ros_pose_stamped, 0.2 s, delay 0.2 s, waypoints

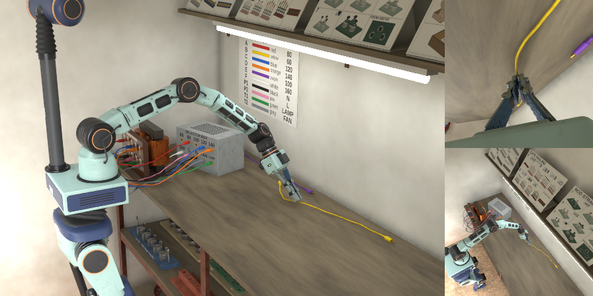R 742 -158 43, 28 -53 -80, 88 47 0, 3. Base. Camera -510 -1988 966, 43 84 -31, 89 -46 -1
pose: {position: {x: 0.7425, y: -0.1585, z: 0.0428}, orientation: {x: 0.487, y: 0.813, z: -0.165, w: 0.273}}
gripper: {position: 0.0033}
base: {forward: 0.0000, left: 0.0000, turn_left: 0.000}

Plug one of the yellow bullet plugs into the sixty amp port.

pose: {position: {x: 0.7049, y: -0.1616, z: 0.0428}, orientation: {x: 0.549, y: 0.787, z: -0.165, w: 0.230}}
gripper: {position: 0.0000}
base: {forward: 0.0000, left: 0.0002, turn_left: 0.000}
